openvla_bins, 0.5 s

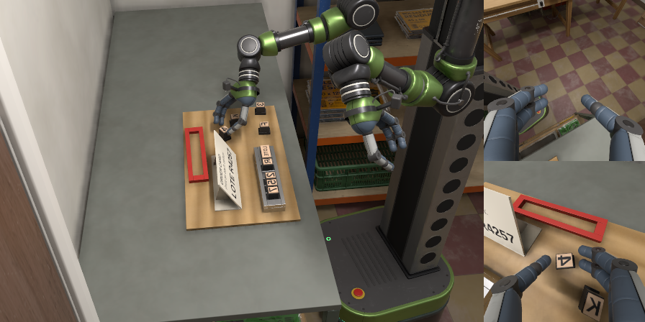R -50 -109 1689, -50 82 27, -57 -55 61, 41, tips 0 -29 146, 12 29 147, -12 29 147. L 318 -15 1184, 59 72 35, -42 65 -63, 50, tips 0 34 145, 12 -33 147, -12 -32 147. Base. Camera 1116, -2 -74 -68

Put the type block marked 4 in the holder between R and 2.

128 133 133 130 129 127 22 128 136 128 128 122 128 128 122 128 128 128 128 128 128 128 101 128 128 128 128 128 128 128 128 128 128 128 128
